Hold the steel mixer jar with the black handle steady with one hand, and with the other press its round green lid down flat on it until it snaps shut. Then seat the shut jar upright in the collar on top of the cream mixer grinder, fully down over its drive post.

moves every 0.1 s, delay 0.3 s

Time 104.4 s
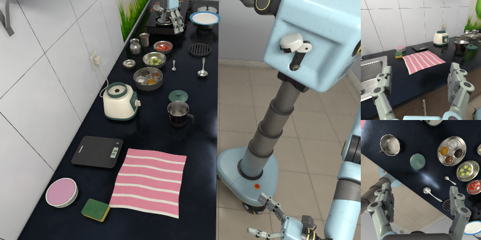C549 R488624506501600500439500580103e539585564 L558684309415507552552512584104e643647343

hold
R500501500
R498507500501501501500
R496518499502503502500
R493531497503506503500
R492542497504508505500e495525496
R492552496505509507500e497533497
R494560495504510509500
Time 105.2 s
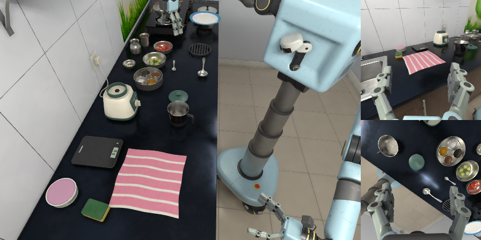C549 R487628506500600502441498581103e538587564 L558684309415507552552512584104e642647343

R497566495503511510500
R502569494502511512500
R508569493500512513500
R514567494498513514500
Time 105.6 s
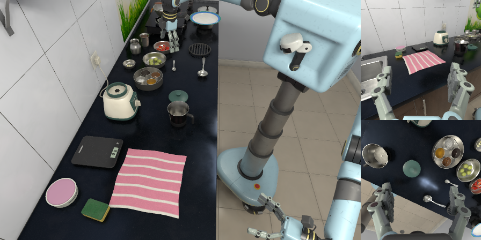C549 R484649504491599508453488587103e537600563 L558684309415507552552512584104e642647343

R520562495496513514500
R525555496494512514500
R529547497493512514500
R530538498492512514500
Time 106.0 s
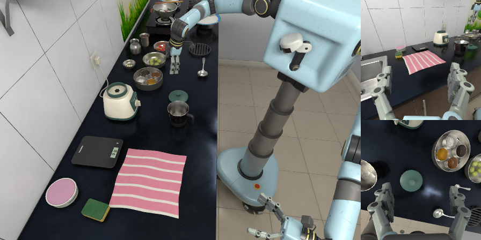C549 R487679502475596513472481594104e544622562 L558684309415508552552512584104e642647343

R530529499492511513500
R528521500492510511500
R525515502493509510500
R521509502494508508500
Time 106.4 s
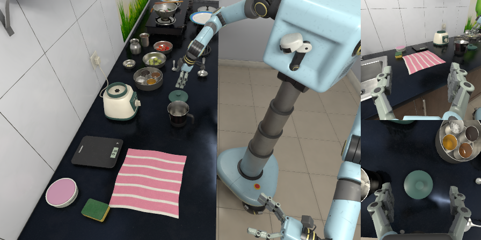C549 R498699501458590510494486599104e560638564 L558684309415507552552512584104e642647343

R517505503495506506500
R512503502497504504500
R506502501498502502500
hold
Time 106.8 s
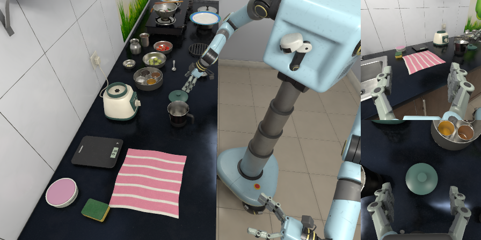C549 R509706501446584508509496600104e577646565 L558684309415507552552512584104e642647343

hold
R497503501500500500477
R493508502501500500460
R486514503501500500460
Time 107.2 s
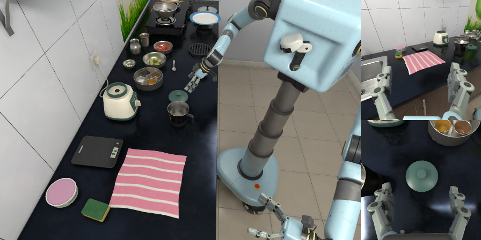C549 R512707501443582507513500599103e582646566 L558684309415507552552512584104e642647343

R481519503500500500460
R477524504
R476526504
R480524504
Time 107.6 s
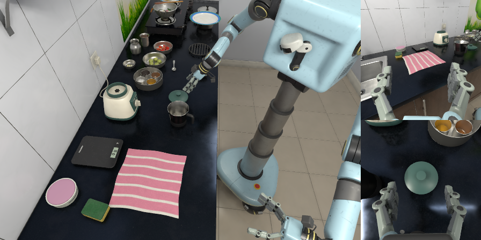C549 R509710502443582508513499599084e582649564 L558684309415507552552512584104e642647343

R485521503
R491517502
R495512501
R498507500
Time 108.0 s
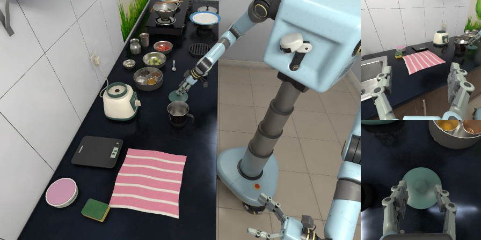C549 R499721504443582508513500599056e582655558 L558684309415508552552512584104e642647343

R500504500
hold
hold
R500499500500500500460
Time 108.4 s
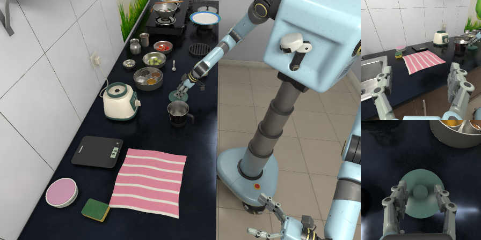C549 R497727504443582508513500599056e583658554 L558684309415507552552512584104e642647343

R500499500500500500460
R500500500500500500460
R500500500500500500460
R500500500500500500467
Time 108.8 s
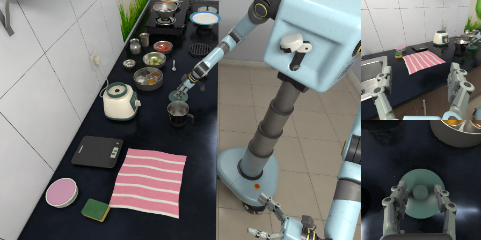C549 R497727504443582508513500599055e583659554 L558684309415507552552512584104e642647343

hold
hold
hold
R501497500
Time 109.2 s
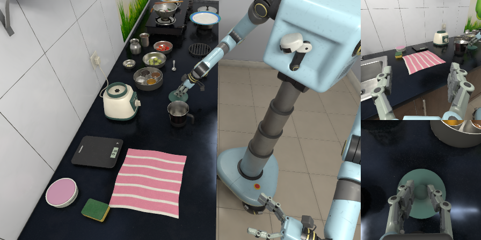C549 R497727504443582508513500599027e583659554 L558684309415507552552512584104e642647343

R501495500
R500491500
R500486499
R500479497500498500500
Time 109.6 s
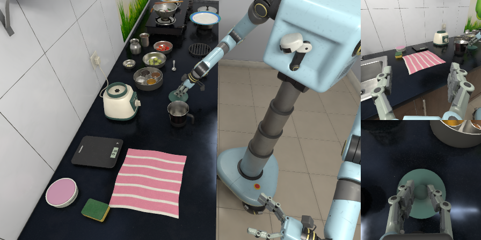C549 R497726504443582508513500599027e583658554 L558684309415507552552512584104e642647343

R499474492500497500500
R499469487500495500500
R498466481500494500500
R498465476500492500500
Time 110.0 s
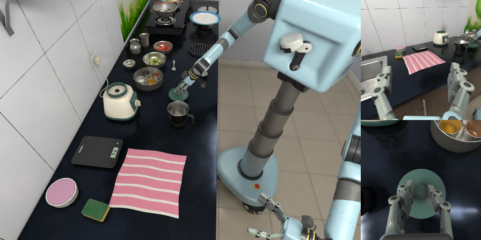C549 R497720503443582507511500599027e580655557 L558684309415507552552512584104e642647343

R497467472500490500500
R498473471500489500500
R498480473500490500500
R498487479500493500500
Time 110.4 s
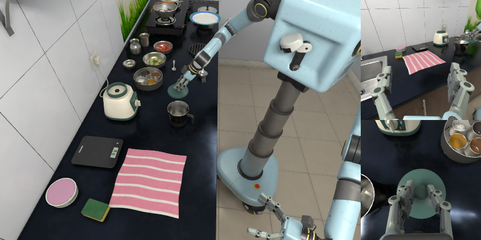C549 R496705494443582501501500600027e574651560 L558684309415507552552512584104e642647343

R499493486500495500500
R499497493
R500499498
hold
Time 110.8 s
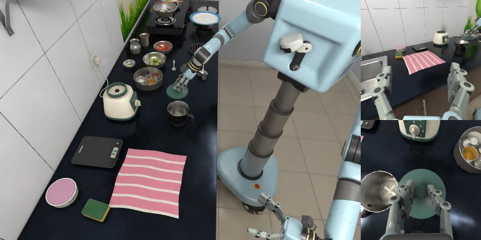C549 R495698484443582494489500599027e571654555 L558684309415507552552512584104e642647343

hold
hold
R500500495
R501500488
R501500478
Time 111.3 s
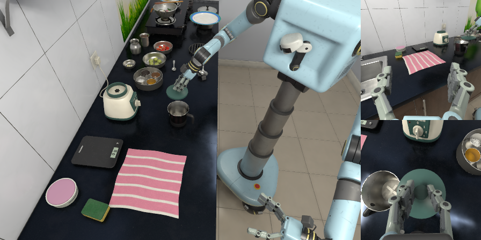C549 R495698483443582493487500599027e571655553 L558684309415507552552512584104e642647343

R502499469
R502500462
R502500459
R502500461
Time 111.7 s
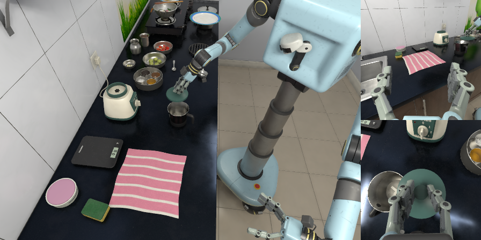C549 R495698477443582493487500599027e574662546 L558684309415508552552512584104e642647343

R502501467
R502502477
R501502486
R501504493
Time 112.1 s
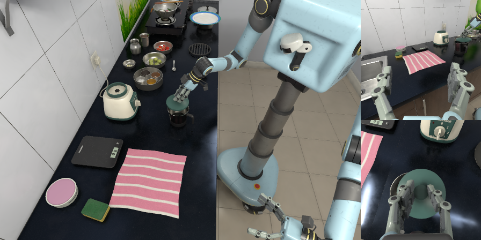C549 R495698460443582493487499599027e581675519 L558684309415508552552512584104e642647343

R500505497
R500506499
R500505500
R500504501
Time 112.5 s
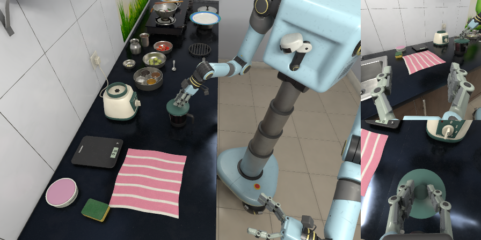C549 R496700454443582493487500599027e585678508 L558684309415507552552512584104e642647343

R500503501500500500523
hold
hold
hold
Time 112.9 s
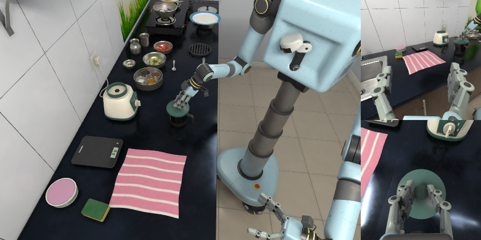C549 R496702454443582493487500599027e585678508 L558684309415507552552512584104e642647343

R501500500
hold
hold
hold
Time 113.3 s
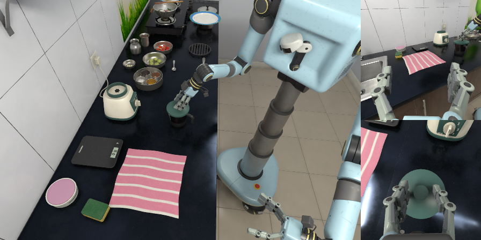C549 R496702454443582493487500599050e586678508 L558684309415507552552512584104e642647343

R500495500
R502491500500499501500
R507487501499495502500
R514487501498491502484
R524488502498485504500
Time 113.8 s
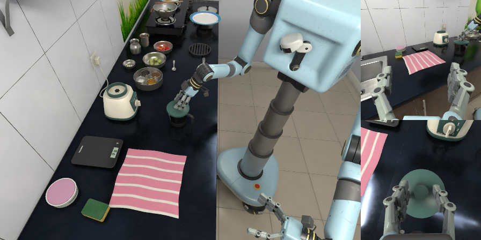C549 R496701454443582493487500599050e586678508 L558684309415507552552512584104e642647343

R533492503497479506500
R541500503496475507500
R545507502495472507500
R542517501495472507500
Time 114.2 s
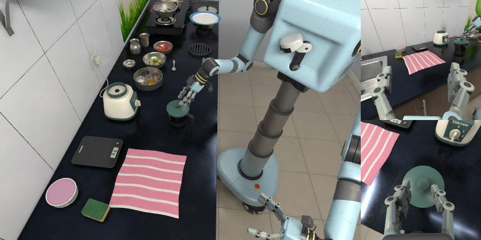C549 R503696455441579481471501596037e590677514 L558684309415507552552512584104e642647343

R535524500495472507500
R524528498495475506500 L500500500
R515528498496480504500
R507523498498486503500
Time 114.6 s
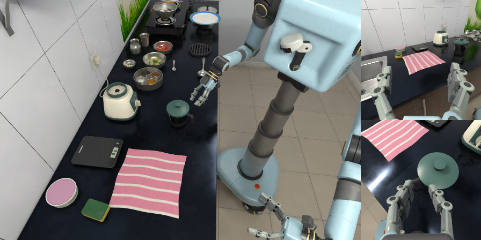C549 R521700455446571454436501577034e603670538 L558684309415507552552512584104e642647343

R502516499499491502500
R499508500
hold
hold
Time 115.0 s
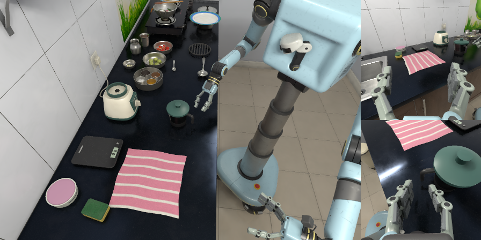C549 R526710454456565438419500558034e604664548 L558684309415507552552512584104e643647343

R501500500
R500500500500500500497
R499503498
R497507496
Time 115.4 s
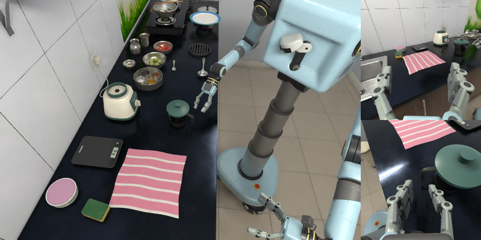C549 R526711454457565437417500556034e603664548 L558684309415507552552512584104e643647343

R494513492500502500500
R491517489
R489519487500502500500
R488518487500502500500
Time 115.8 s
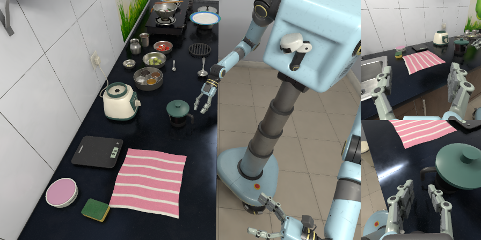C549 R525714453457565437418500557031e604665546 L558684309415507552552512584104e643647343

R489514487500502500500
R490510487
R492506489
R493504492
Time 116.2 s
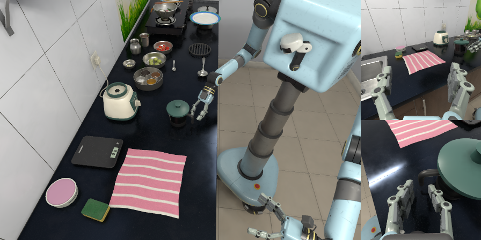C549 R520722447455565439419500559031e604670536 L558684309415508552552512584104e643647343

R495501494
R497501497
R498500498
hold
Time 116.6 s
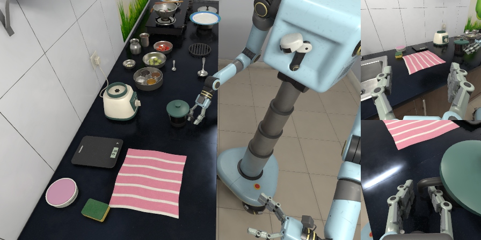C549 R517724443454565439420500560031e603673529 L558684309415507552552512584104e643647343

hold
R501500501500500500469
hold
hold
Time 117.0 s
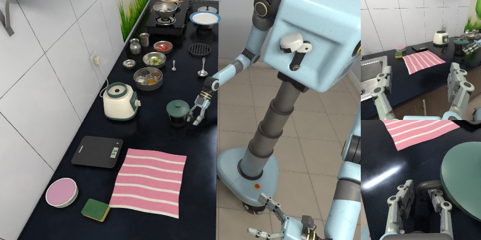C549 R516724442454565439420500560031e602674527 L558684309415507552552512584104e643647343

hold
hold
hold
hold
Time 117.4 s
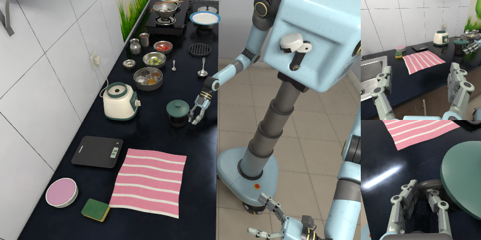C549 R516725442454565439420500560014e602674527 L558684309415507552552512584104e643647343

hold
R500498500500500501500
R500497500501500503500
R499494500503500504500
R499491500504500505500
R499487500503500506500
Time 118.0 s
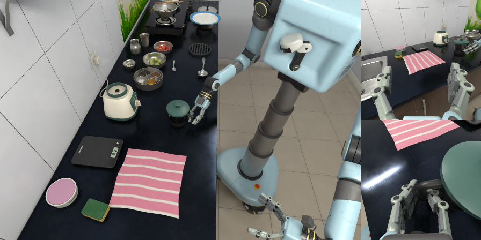C549 R516724442454565439420499560014e602674527 L558684309415507552552512584104e643647343

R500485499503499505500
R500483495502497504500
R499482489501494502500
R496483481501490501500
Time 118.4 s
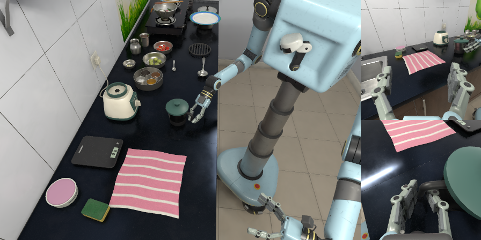C549 R516721442450564442420492559014e604674526 L558684309415507552552512584104e643647343

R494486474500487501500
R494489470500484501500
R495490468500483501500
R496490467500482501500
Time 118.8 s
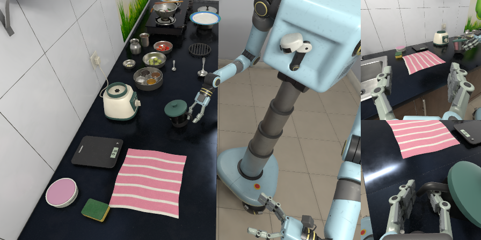C549 R515714436456564438414489550024e601675524 L558684309415507552552512584104e643647343

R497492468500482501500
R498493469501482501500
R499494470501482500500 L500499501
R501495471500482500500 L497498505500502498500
